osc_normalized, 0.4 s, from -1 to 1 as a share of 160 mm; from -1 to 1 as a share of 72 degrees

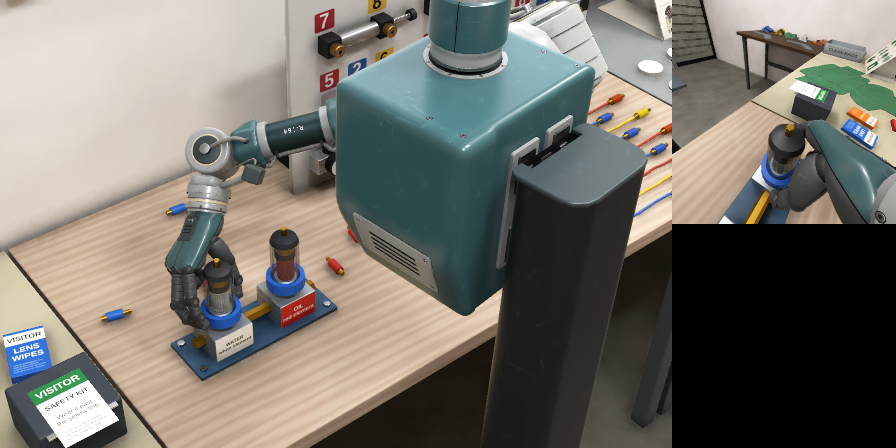R 424 40 79, -46 -4 -89, -7 100 0, 65, tips 8 7 124, 25 87 126, 7 87 126, -10 42 57, -22 41 52. Base. Camera -480 708 1136, 55 -55 -63, -71 -71 1

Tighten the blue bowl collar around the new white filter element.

[0.000, -0.002, 0.409, 0.000, 0.000, 0.000, -0.58, 0.020, -0.001, 0.005, 0.000, 0.000, 0.000, 0.000, 0.000, 0.000, 0.001, -0.011, 0.032, 0.005, 0.000, 0.020, 0.000, 0.000, 0.000]
